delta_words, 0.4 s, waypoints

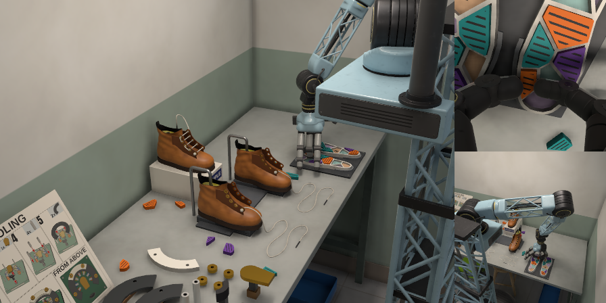R 285 916 1768, 5 100 -5, -23 -4 -97, 11, tips 0 -20 158, 30 112 167, 0 14 160, -30 112 166. Camera 945, -1 45 89, 100 3 0

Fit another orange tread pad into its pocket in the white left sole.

R down 1 close 3t500501499i500501500m500499500r500500501
